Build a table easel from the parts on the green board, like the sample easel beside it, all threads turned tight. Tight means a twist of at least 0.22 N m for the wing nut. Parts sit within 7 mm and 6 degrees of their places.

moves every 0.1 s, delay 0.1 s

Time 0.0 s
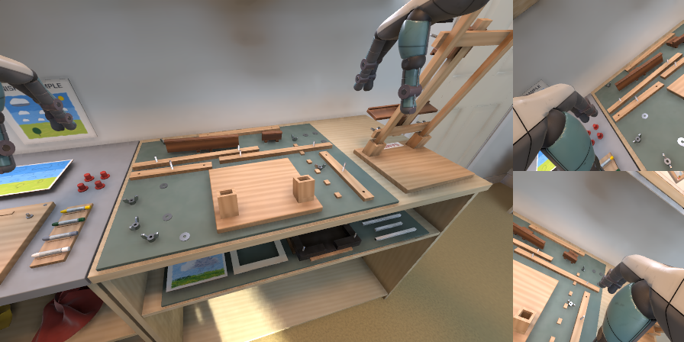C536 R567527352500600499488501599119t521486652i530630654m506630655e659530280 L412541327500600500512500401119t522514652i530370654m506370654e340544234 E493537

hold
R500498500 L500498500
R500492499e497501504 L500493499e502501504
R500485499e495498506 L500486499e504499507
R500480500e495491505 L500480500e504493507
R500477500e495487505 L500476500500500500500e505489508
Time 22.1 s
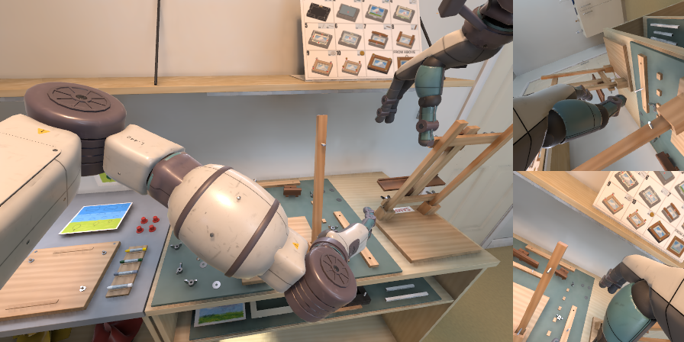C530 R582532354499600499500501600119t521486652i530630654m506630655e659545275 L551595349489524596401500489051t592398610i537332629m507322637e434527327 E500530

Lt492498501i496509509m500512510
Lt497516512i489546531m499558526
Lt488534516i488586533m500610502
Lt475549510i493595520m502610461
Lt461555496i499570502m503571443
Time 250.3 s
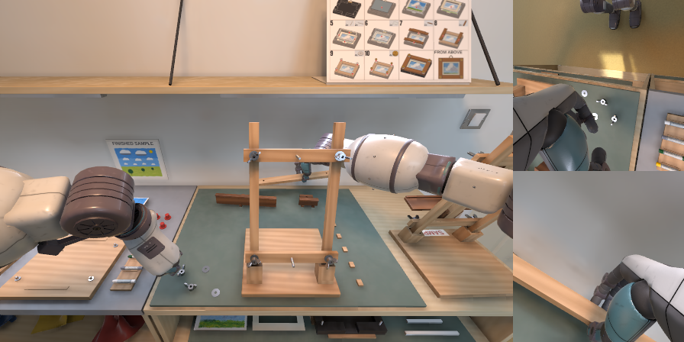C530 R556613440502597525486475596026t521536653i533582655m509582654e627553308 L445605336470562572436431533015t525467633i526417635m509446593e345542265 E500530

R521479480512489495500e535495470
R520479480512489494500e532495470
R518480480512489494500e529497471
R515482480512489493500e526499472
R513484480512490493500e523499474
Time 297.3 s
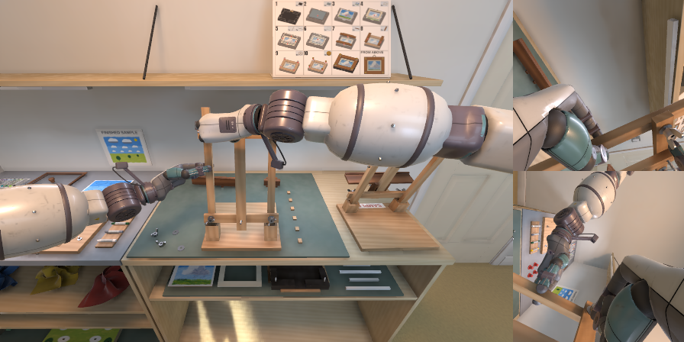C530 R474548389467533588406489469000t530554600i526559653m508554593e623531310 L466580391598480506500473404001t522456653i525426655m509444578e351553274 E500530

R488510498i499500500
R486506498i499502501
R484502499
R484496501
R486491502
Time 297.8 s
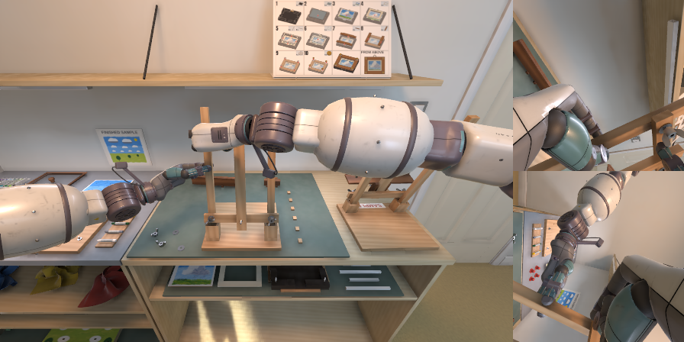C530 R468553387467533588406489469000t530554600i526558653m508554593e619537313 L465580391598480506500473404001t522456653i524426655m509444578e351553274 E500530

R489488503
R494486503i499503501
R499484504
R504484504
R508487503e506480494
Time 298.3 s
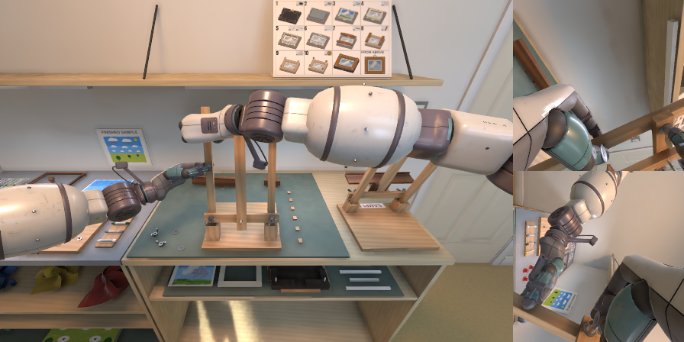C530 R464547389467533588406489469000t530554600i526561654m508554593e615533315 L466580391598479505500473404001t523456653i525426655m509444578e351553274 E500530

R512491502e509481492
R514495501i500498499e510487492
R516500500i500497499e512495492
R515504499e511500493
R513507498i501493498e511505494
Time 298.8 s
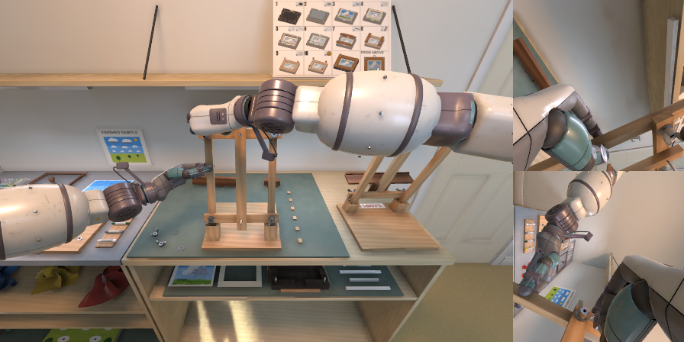C530 R470543390467533588406489469000t530555600i525564655m508554593e619526312 L466580391598480505500473404001t522456653i525426655m509444578e351553274 E500530

R509512497i500496499e509509496
R505515496i501495499e507513498
R500514496i500496499e502515501
R495515497e499515503
R491512497i500498499e495514505
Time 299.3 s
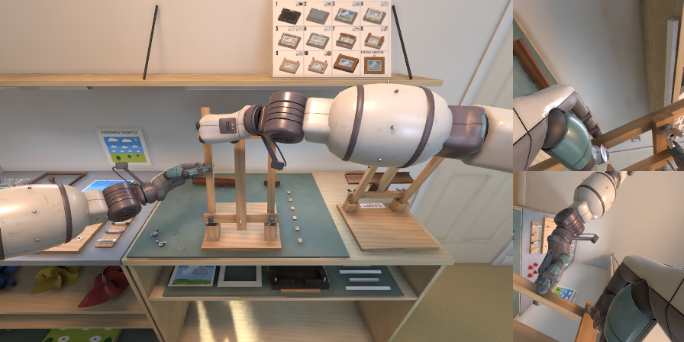C530 R474548389467533588406489469000t530555600i526559653m508554593e623531310 L466580391598480506500473404001t522456653i524426655m509444578e351553274 E500530

R488509497e490512507
R485504498e488508508
R484499500e487504508
R485494501e486500508
R487490502i500501500e489495506
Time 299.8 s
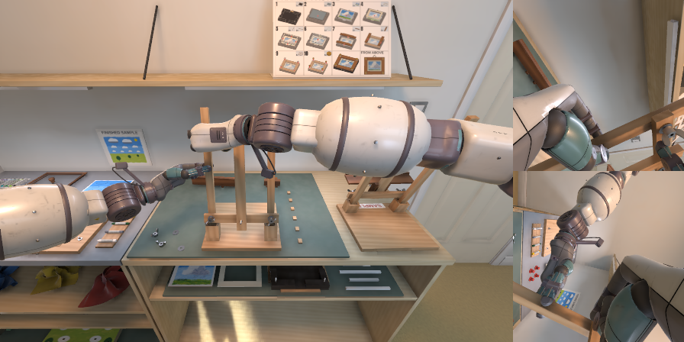C530 R468553388467534588406489469000t530553600i526557653m508554593e618536313 L465581391598479506500473404001t522456653i524426655m509444578e351553274 E500530

R491487503e491490504
R496485503i500502501e496487501
R501485504i499502501e499485499
R505485504e502484497
R509485503i499504501e507484494
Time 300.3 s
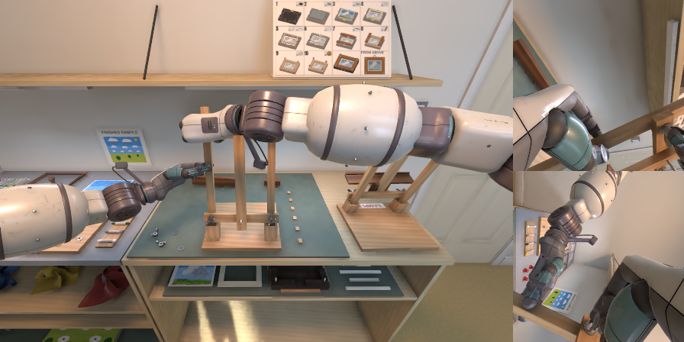C530 R464547389467534588406489469000t530553600i527557653m508554593e615531315 L466580392598479506500473404001t523456653i525426655m509444578e351553274 E500530

R513491502e508487493
R515497501e511491492
R516501501i499502501e513498492
R515507499i499500500e512502493
R512509498i500498500e511505494
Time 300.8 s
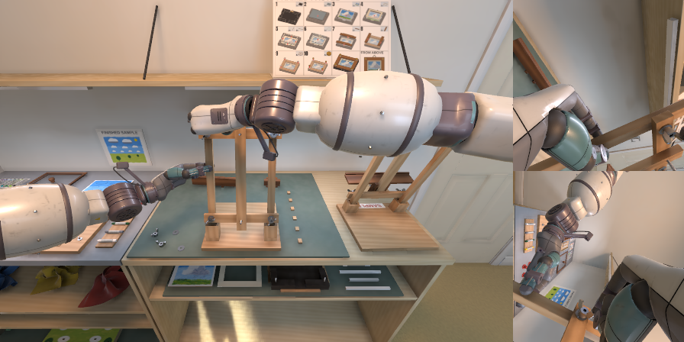C530 R470543390467533588406489469000t530555600i525565655m508554593e619526312 L466581391598480505500473404001t523456653i525426655m509444578e351553274 E500530

R508513497i501495499e507509497
R503514496e505513499
R499516496i501492498e500516502
R494514496i501493498e497517504
R489513497i501493498e494515506
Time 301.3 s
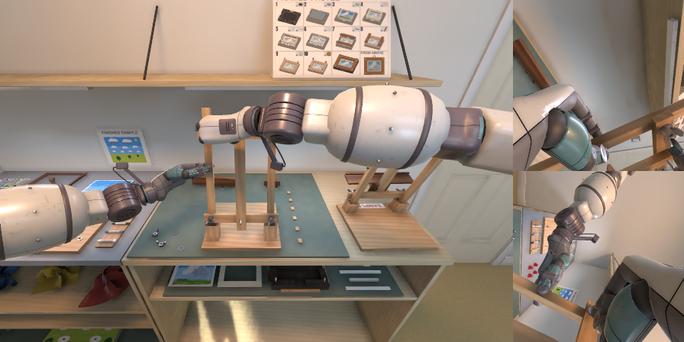C530 R474549389467533588406489469000t530555600i525562654m508554593e623532310 L466581391598480506500473404001t522456653i524426655m509444578e351553274 E500530

R486508498e489512508
R485503499i500498499e488507508
R484498500e487502508
R486494501e487497507
R489489502e489491505
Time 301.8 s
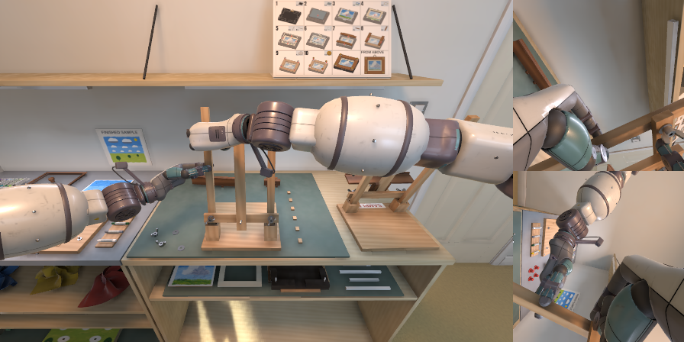C530 R467552388467533588406489469000t530553600i526557653m508554593e618536314 L466580391598480506500473404001t522456653i524426655m509444578e351553274 E500530

R493486503e492488503
R498485503e495487501
R502485503e501486498
R506484504i500501500e504485496 Lt503478492
R510486503e507485494
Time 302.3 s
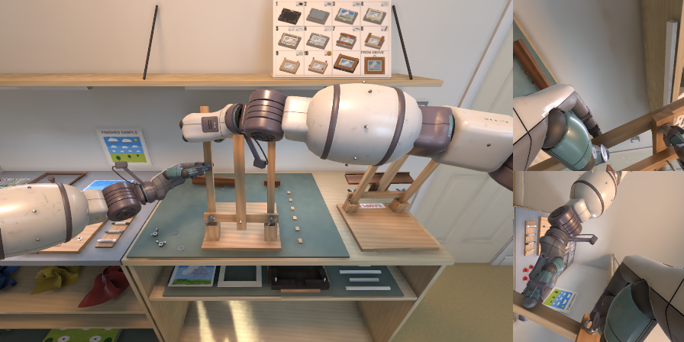C530 R464547389467534588406489469000t530553600i526556652m508554593e615531315 L466580392598479506500473404001t523456653i525426655m509444578e351553274 E500530

R514488502e510486492
R514489500i499502501e511491492
R509490496501500500500i499502501e507496495
R504491493i499502501
R501495490i499501500
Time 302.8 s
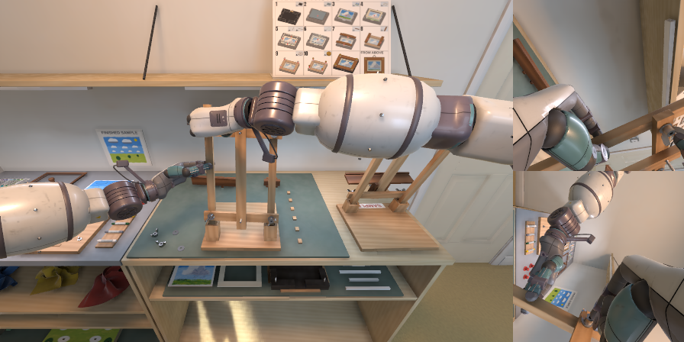C530 R469544389466534588406489468000t530554600i526559654m508554593e619527312 L466579392598479505500474404000t525456653i525426655m509444578e351553274 E500530

R498497490
R493498492
R492497497
hold
Lt501479492i504524491
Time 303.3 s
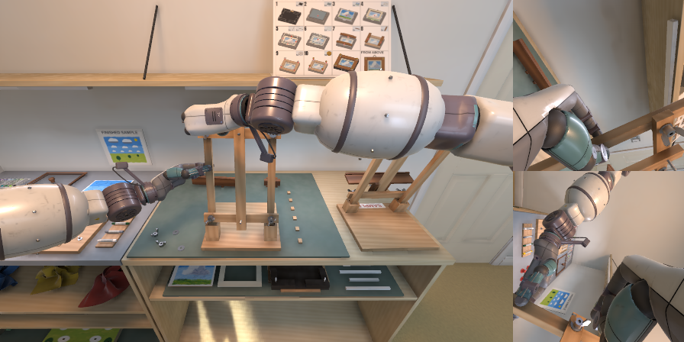C530 R467541385467533588406489468000t530554600i526560654m508554593e618528312 L466580391598480506500473404000t524456653i524426655m509444578e351553274 E500530

hold
hold
hold
R503496489
R507493480
R507493484
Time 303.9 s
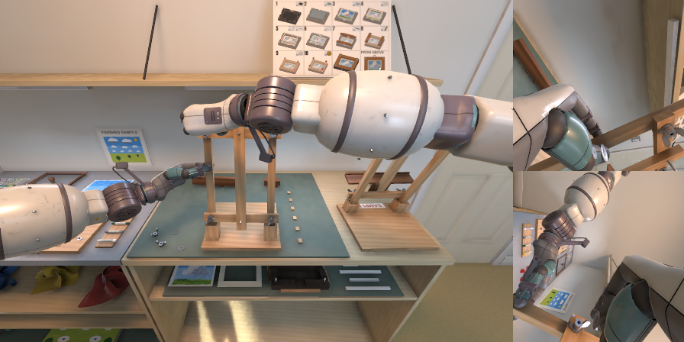C530 R467541383466533588406489468000t530554600i526560654m508554593e619528312 L466580391598480506500473404001t524456653i525426655m509444578e351553274 E500530

R503497494
hold
hold
hold
hold
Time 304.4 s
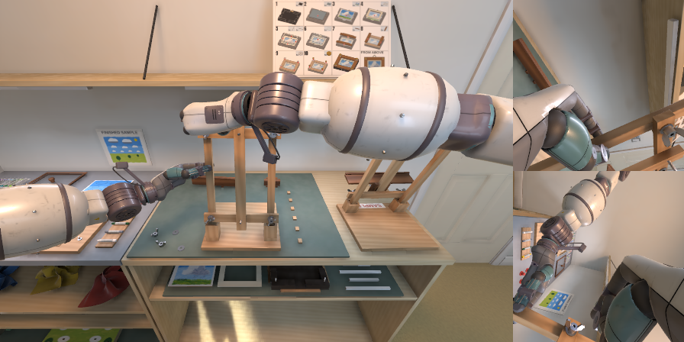C530 R469539380467533588406489468000t530554600i526560654m508554593e621528311 L466580391598480506500473404001t524456653i525426655m509444578e351553274 E500530

hold
R501499499
hold
hold
hold
Rt500501502i500504501
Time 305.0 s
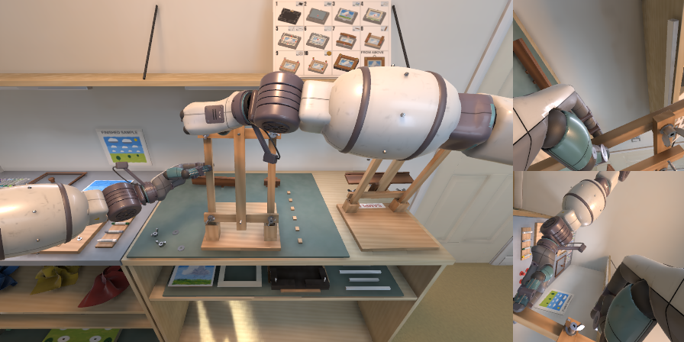C530 R469539380466533588406489468000t530554600i526560654m508554593e621528311 L466580391598480506500473404001t524456653i525426655m509444578e351553274 E500530

Rt499499519i498521505
Rt495480545i496543505
Rt492446551i496554501
Rt494439533i498548496
Rt496453510i499532494
Rt499477497
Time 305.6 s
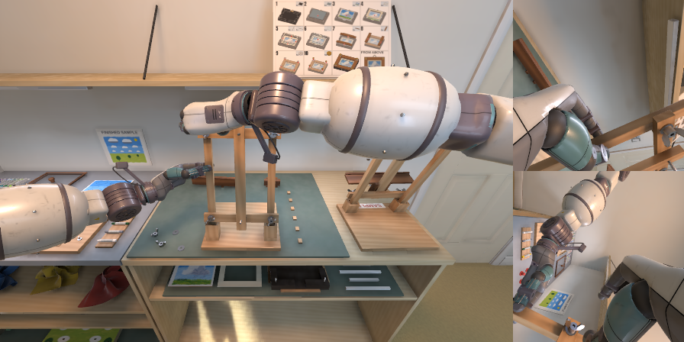C530 R469539380466533588406489468053t523510655i522612657m508554593e621528311 L466580391598480506500473404001t524456653i525426655m509444578e351553274 E500530

Rt499490498
hold
R500503495501500499500t500507501i500498501
R501510485503500498500t500512501i500494502
R502519475507500496500t500514501i500491502
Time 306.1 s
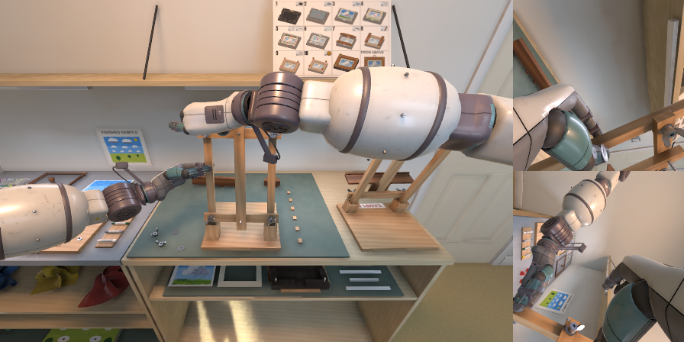C530 R469539379467533588406490468083t521488652i521629653m508554593e621528311 L466580391598480506500473404001t524456653i525426655m509444578e351553274 E500530

R502527467511499493500t500512500i500490501
R501534465514500489500t500511500i500490500
R500538469515501487500t500511500i500490500
R499540475513501486500t500511500i500490500e494514505
R500541481512501485500t500511500i500489500e491507506
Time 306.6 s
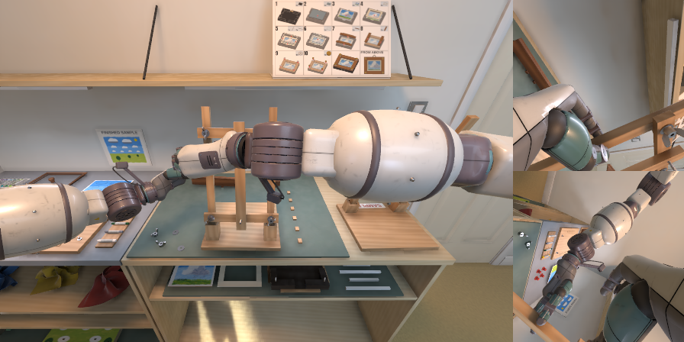C530 R470554364471519594406511468055t521508653i522613655m508554593e623540311 L466580391598480506500473404001t524456653i525426655m509444578e351553274 E500530

R501542484510502484500t500510500i500490500
R501542488509503483500t500509500i500490500 Lt500478492
R500541491507503482500t500508500i500490500
R500541493505504482500t500508500i500489500e474495514
R499540494503504481500t500509500i501489500
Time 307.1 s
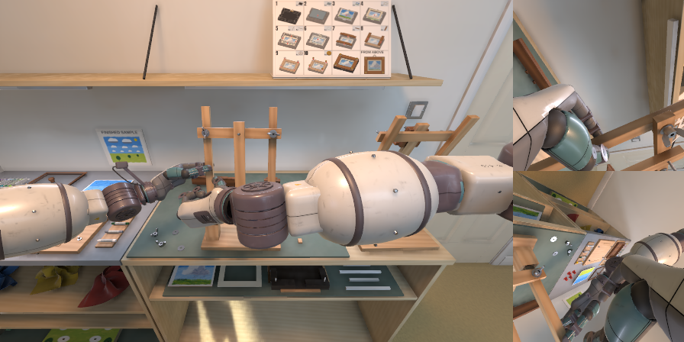C530 R470577356478509597413544477032t521523653i522597655m508554593e615544315 L466580391598480506500473404001t523456653i525426655m509444578e351553274 E500530

R498539496502503481500t500509500i501489500
R498536498501503481500t500509500i501489500
R498534500499503481500t500510500i501492500
R497531502498503480500t500503500i501493500e461483513
R496529504497503480500t500503500i501495500e458482511
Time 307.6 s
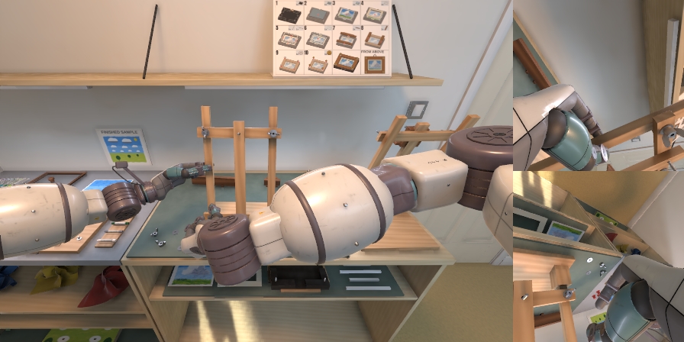C530 R470597354487510599432572483011t521536653i523581655m508554593e599540323 L466580391598480506500473404001t523456653i525426655m509444578e351553274 E500530

R494526505496503481500t500504499i500494499m500500499e460484510
R494523508495502482500t500501500i500498500m501500500
R494522511494502482500t500501500m501500500
R494515516495501483500m500500501
R495512516495501486500m499500500
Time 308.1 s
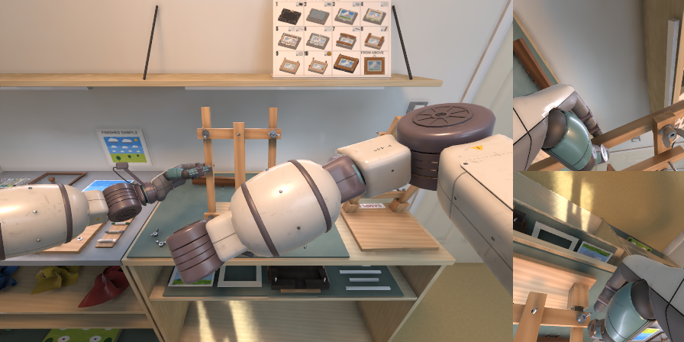C530 R467611358495519598460590480005t521540653i524575655m509554593e579533328 L466581391598480506500473404001t523456653i525426655m509444578e351553274 E500530

R497508514496501490500
R499504511497501494500
R500501506498500497500
hold
hold
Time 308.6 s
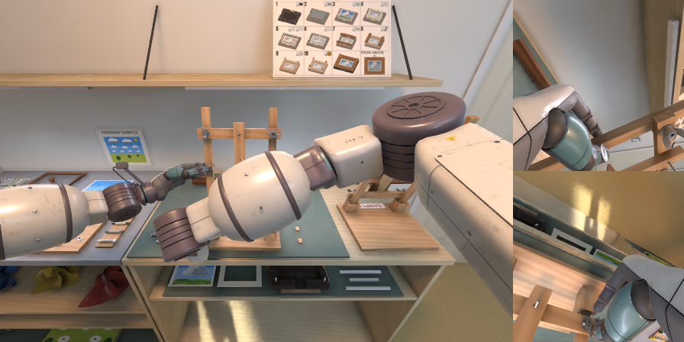C530 R466616365499526597476594475005t521540653i524576655m508554593e570530329 L466581391598480506500473404001t523456653i525426655m509444578e351553274 E500530

hold
R500501505
R499503511
R499504515500501501500
R500504514e499500500
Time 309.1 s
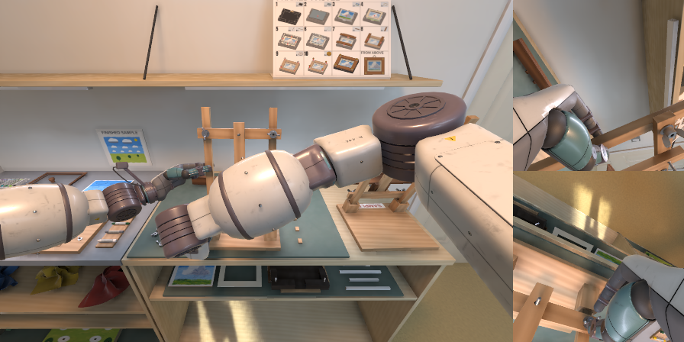C530 R465617368500526597475594475005t521540653i524576655m508554593e570531329 L466581391598480506500473404001t523456653i525426655m509444578e351553274 E500530

R500502509e499499500
R500500503
hold
hold
R500500500500503512500
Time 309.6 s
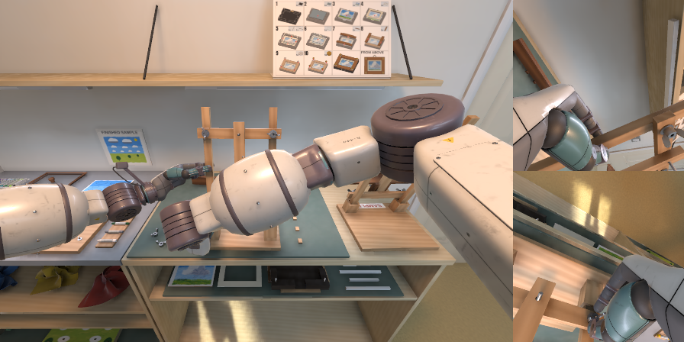C530 R465617371500526597475593475005t521540653i524576655m508554593e570531329 L466580391598480506500473404001t523456653i525426655m509444578e351553274 E500530

R500500500500506523500
R502500500500507528500
R502499499501507529500
R501499499501507530500
R500500499501507530500t501501500
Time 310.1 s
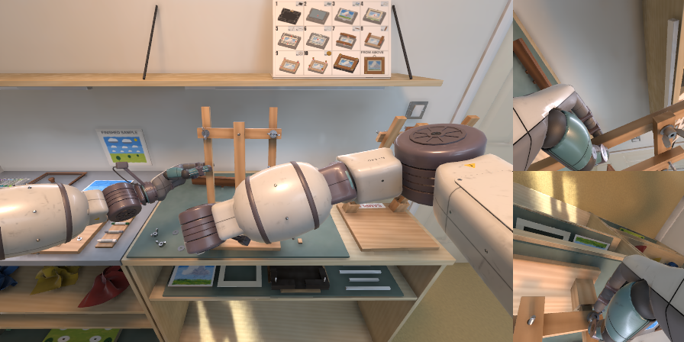C530 R466617371501526596440578479006t520539653i524576655m508554593e584544327 L466580391598480506500473404001t523456653i525426655m509444578e351553274 E500530

R500500499501507530500t502501500i500500499e534550485
R501500499501507530500
R500500499501506529500
R500500499501506529500t502502500
R500500499502507530500t503502500
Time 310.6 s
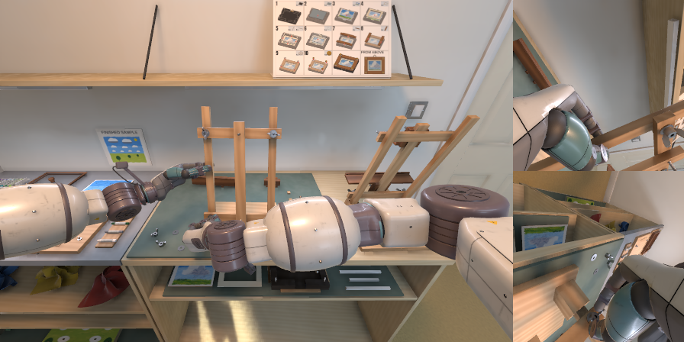C530 R466617371501527596407536490006t520539653i524577655m508554593e601571319 L466580391598480506500473404001t523456653i525426655m509444578e351553274 E500530

R500500499502507530500i499499500
R500500499502506526500t503502499e507557469
R500499499502505522500t504503499
R499499499502505518500i499498500
R499500499501504514500
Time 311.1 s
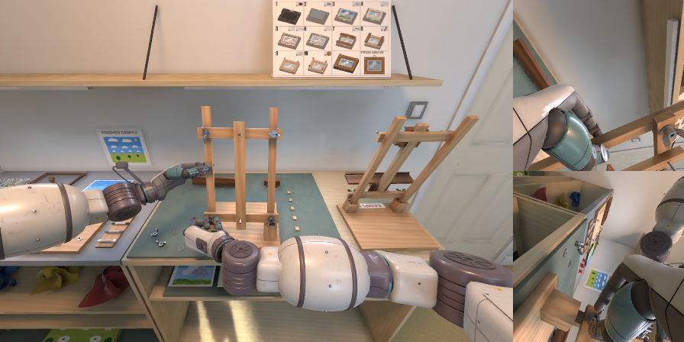C530 R467618372500527596401490503006t520539653i524577655m508554593e606601304 L466580391598480506500473404001t523456653i525426655m509444578e351553274 E500530

R500499499501502508500
Rt505504499
Rt505505499
Rt506505499
R500499499501501502500
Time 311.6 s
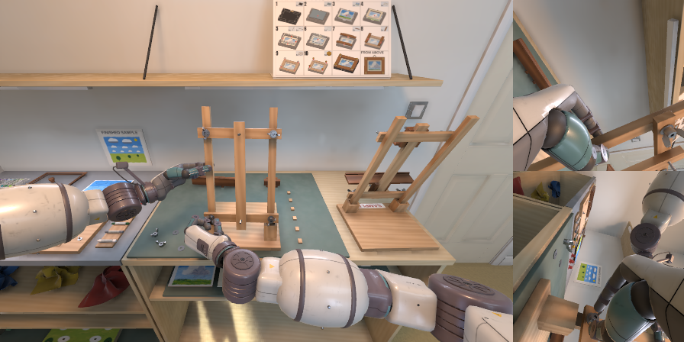C530 R467618372500526597403477506006t520539653i524576655m508554593e606609299 L466580391598480506500473404001t523456653i525426655m509444578e351553274 E500530

R499499499501504511500t506505499e495521487
R500499500500507521500t506506499i500498499
R500500499500508527500 Lt499479492i503524490
R501500499501508528500e481551460
R501501499502507528500t506507499
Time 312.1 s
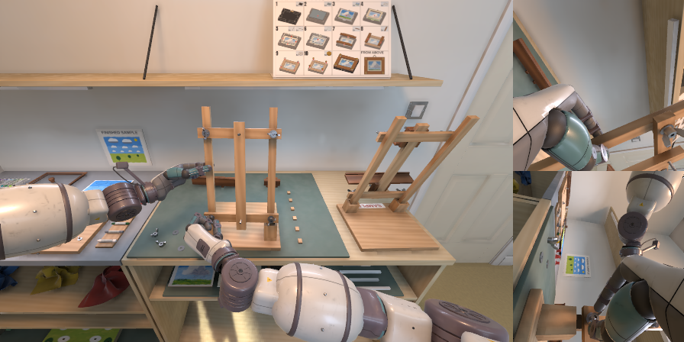C530 R467618372501527596412454514006t521538653i524576655m508554593e602623290 L466580391598480506500473404001t523456653i525426655m509444578e351553274 E500530

R500500500502507528500e474542462
R501500500502508529500e470537466
R501500500502509529500t508508499i499498500
R500500500502508529500t509508499
R500500500501508528500e467521478
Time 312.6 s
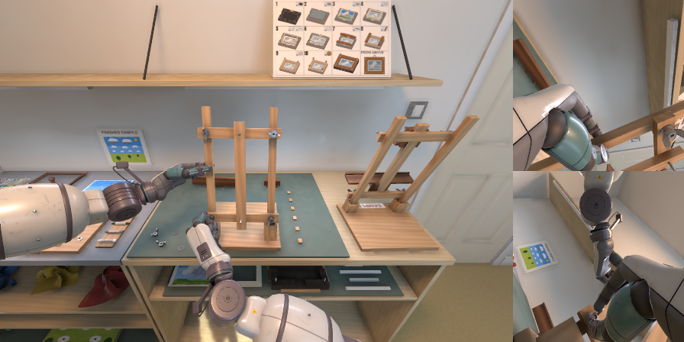C530 R467619372501527596448418523006t519539653i524577655m508554593e589643272 L466580391598480506500473404001t523456653i525426655m509444578e351553274 E500530

R501500500501508528500t510508498i498498499
R501500500501508528500t511509498
R501500500501508526500t512509498e467512487
R501499500501507522500i498497499
R501499500501505518500t514509498i498497499
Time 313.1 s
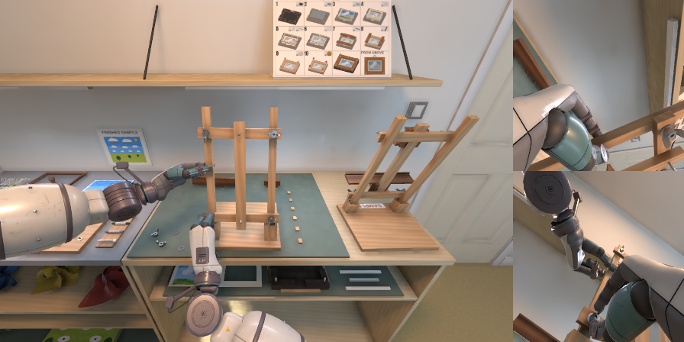C530 R467620372500526597499403526007t517539653i524577655m508554593e569653261 L466580391598479505500473404001t523456653i525426655m509444578e351553274 E500530

R502499500500504514500t516510498i498497499
R502499500500503508500t517511498
R502499500500502504500t518511497i498497499
Rt519512497
Rt520512497
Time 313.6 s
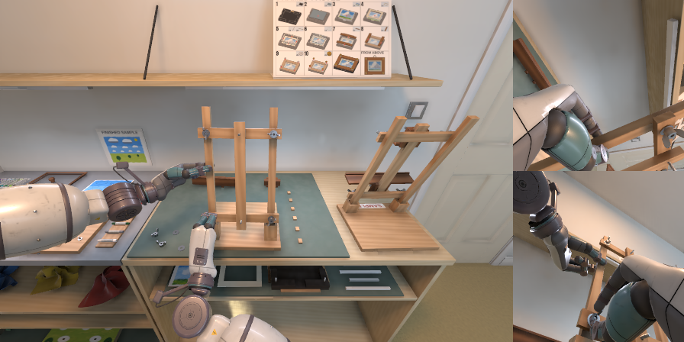C530 R467620372501525597513404525007t516538653i524576655m508554593e565654260 L466580391598479505500473404001t523456653i525426655m509444578e351553274 E500530

R502499500500501501500
R502499500500498490500t521513497
R502499500499495478500t522514496i498496499e530492511
R502499500499493471500
R501500500499492470500
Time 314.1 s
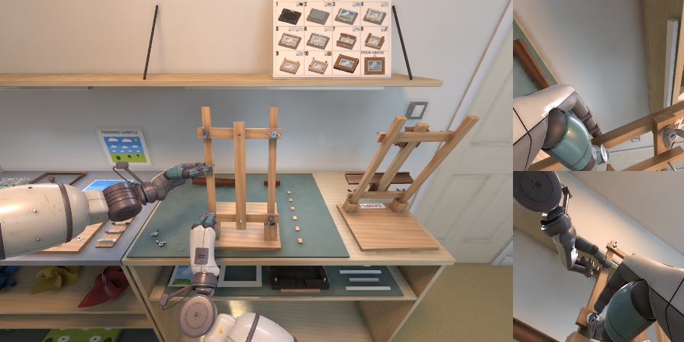C530 R468620372502526597496403526006t522539653i524576655m508554593e571652262 L466580391598479506500473404001t523456653i525426655m509444578e351553274 E500530

R500499500499491469500t514513496e539481520
R499499499499491470500t510512496
R498498496499494481500t507510497i498497499
R498497491499497493500
R497497488t503507498
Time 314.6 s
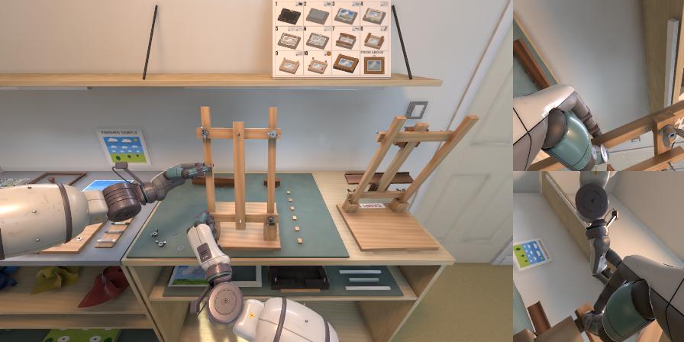C530 R468619372502525597446419522000t533544652i524575655m508554593e588644271 L466580391598480506500473404001t523456653i525426654m509444578e351553274 E500530

R498496488t501506499e503500498
R503495492t493499501i499501500e505499500
R507492494t488492502i500502500e507498499
R509491495t488491502e508498499
R508490495
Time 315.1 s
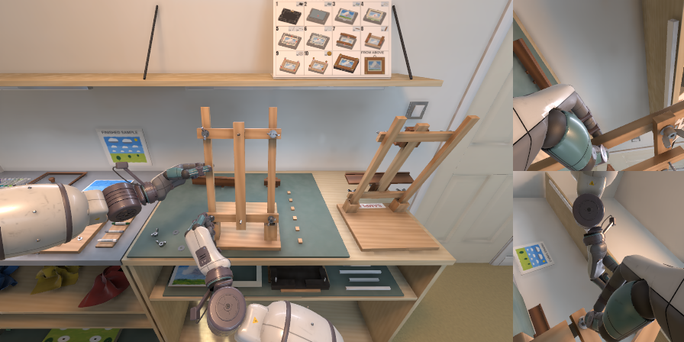C530 R469616367501526597445420522000t529547652i524574654m508554593e591643270 L466580391598479506500473404001t523456653i524426654m509444578e351553274 E500530

R505494497
R502497499
hold
hold
Ri500501501
R500499500
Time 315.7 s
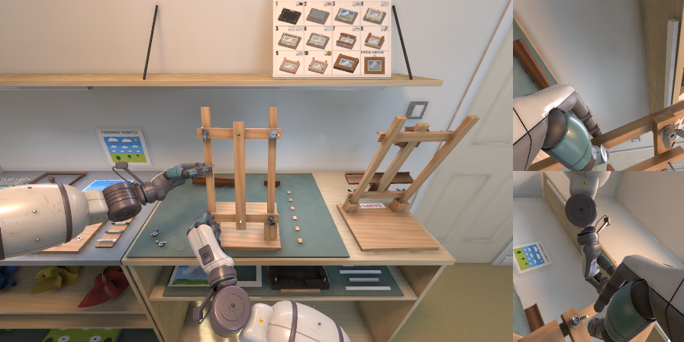C530 R471613365501526597445420522004t522541653i524575655m508554593e593643270 L466580391598479506500473404001t523456653i524426654m509444578e351553274 E500530

R502495500500498497500
R505489500500495493500
R509484500501493489500
R512482499501491486500e537466523
R514482498501490484500e542458525
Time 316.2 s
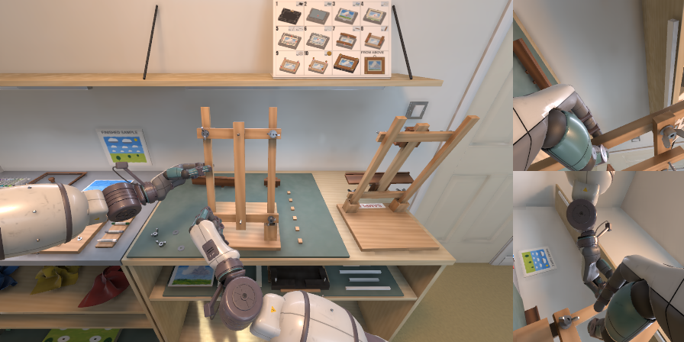C530 R473608365497525597434427517004t522541653i524576655m508554593e600638274 L466580391598479506500473404001t523456653i524426654m509444578e351553274 E500530

R515482498501490484500e542454524
R514483498501491484500e538452523
R512482498502491484500e535449523
R510482498502491483500
R508483499502492483500
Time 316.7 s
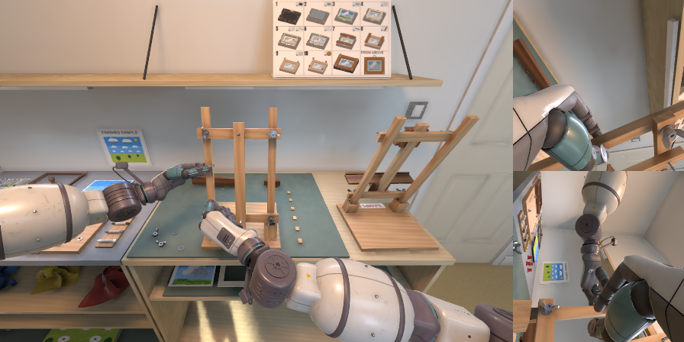C530 R480598364488523597414449501004t522541653i524576655m508554593e620614286 L466580391598479506500473404001t523456653i524426654m509444578e351553274 E500530

R506482499502492483500
R504483499502492483500
R503482500502493483500
R501482500502493483500e509436521
R500482500503493483500e505434519
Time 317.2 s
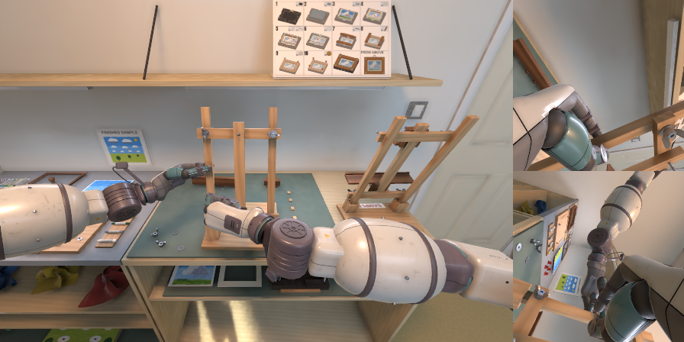C530 R482588364482522596403478487004t522541653i524576655m508554593e630585297 L466580391598479505500473404001t523456653i524426654m509444578e351553274 E500530

R499482501503494483500
R498482501503495483500
R497483501503495482500
R496483501503495482500
R496482501502495482500
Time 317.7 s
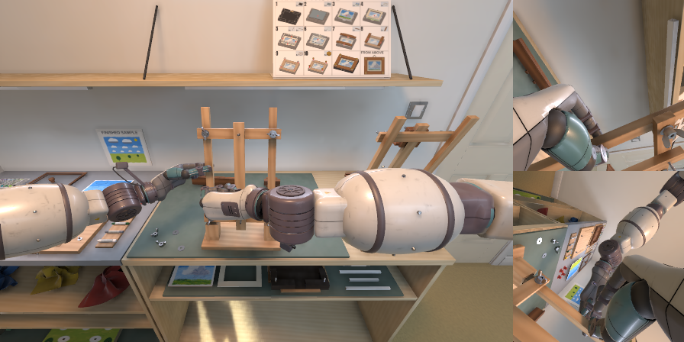C530 R480579364478521595404511476004t522541653i524576655m508554593e630553306 L466580391598479505500473404001t523456653i524426654m509444578e351553274 E500530

R496482501502496482500e482430507
R495482501503496482500e479430504
R494483501503496482500e476431501 Le500499500
R494482501503497482500e473429497
R495484501502497482500
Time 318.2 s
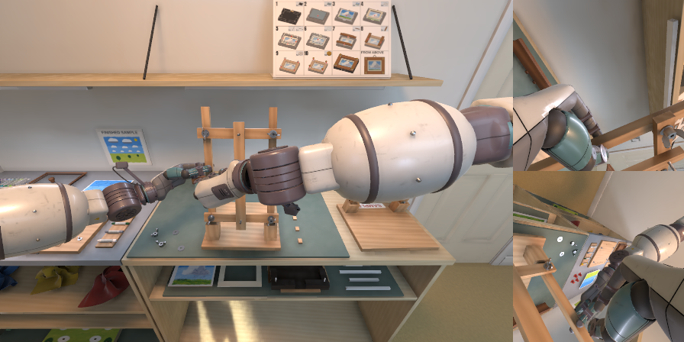C530 R477569364477521595415543470004t522541653i524576655m508554593e621518309 L466580391598479505500473404001t523456653i524426654m509444578e351553274 E500530

R494483502503497482500 Lt499479493
R494483502503498482500
R494485502503499481500e464449490
R494484503502498481500e467460491
R493485503502498482500e470471494
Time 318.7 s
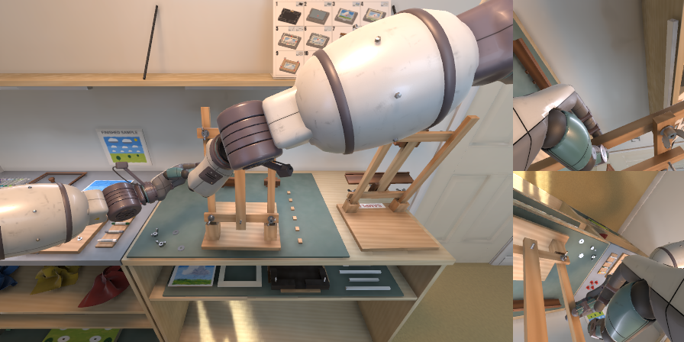C530 R474561365480522595435570470004t522541653i524576655m508554593e604486304 L466580391598479505500473404001t522456653i524426654m509444578e351553274 E500530

R494485503502499482500e472478497
R493486503502499481500e473486501
R493486503503499481500e474491503
R493488504502499482500e474496505
R493487506502499482500e474498506
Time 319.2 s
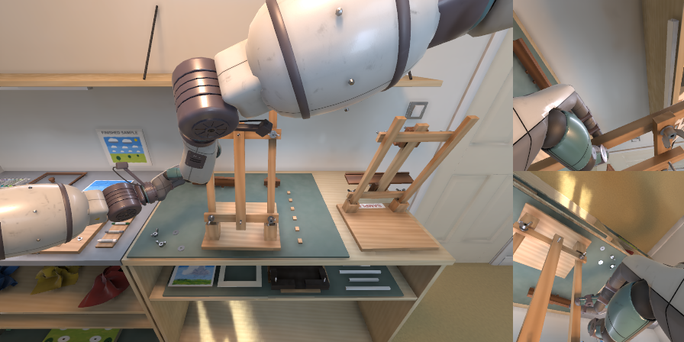C530 R470553367484524596464589472004t522541653i524576655m508554593e590476303 L466580391598479505500473404001t522456653i524426654m509444578e351553274 E500530

R493488506502500482500e473501508
R493490507502500481500e472504510
R493491509502500481500e472507511
R494493513502500482500e472510512
R495495515502501482500e471511512
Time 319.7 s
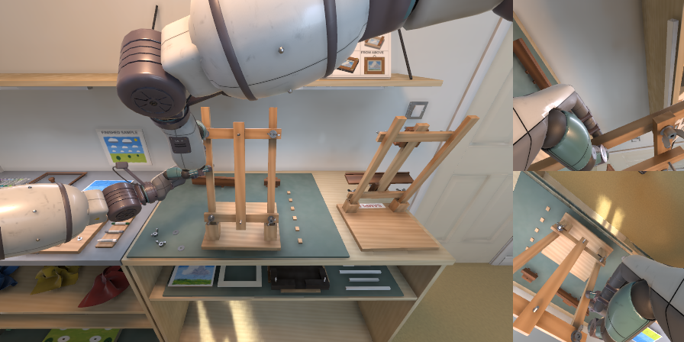C530 R467548370490525596496597474004t522541653i524576655m508554593e576476307 L466580391598479505500473404001t522456653i524426654m509444578e351552274 E500530

R496498518501501483500e472513512
R496500520501501484500e473510509
R498502519501501488500e477506505
R499502515501501492500e483502502
R500502509501500496500e491501501
